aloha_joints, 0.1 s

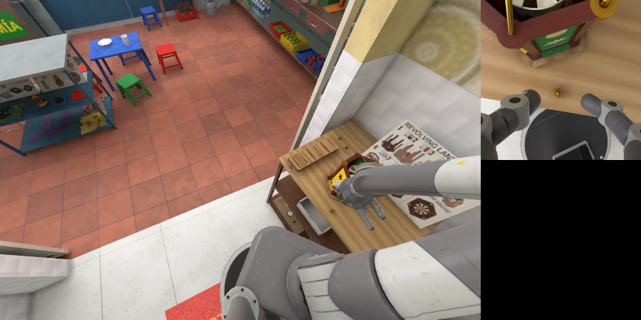R joints 54 32 45 143 90 -32 23, 454 -115 154, 23 -18 -96, -47 -88 5, 45, tips 0 -35 176, 30 125 157, 0 33 178, -30 124 157. Torso joints 858. Base. Camera 23 184 924, 47 22 -86, 41 -91 -1
[0.945, 0.558, 0.785, 2.487, 1.574, -0.567, 0.410, 0.30, 0.000, -0.035, 0.176, 0.030, 0.125, 0.157, 0.000, 0.033, 0.178, -0.030, 0.124, 0.157, 0.858, 0.000, 0.000, 0.000]

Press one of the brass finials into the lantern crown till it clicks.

[0.916, 0.713, 0.733, 2.497, 1.345, -0.672, 0.645, 0.30, 0.000, -0.036, 0.176, 0.030, 0.125, 0.157, 0.000, 0.033, 0.178, -0.030, 0.124, 0.157, 0.858, 0.000, 0.000, 0.000]
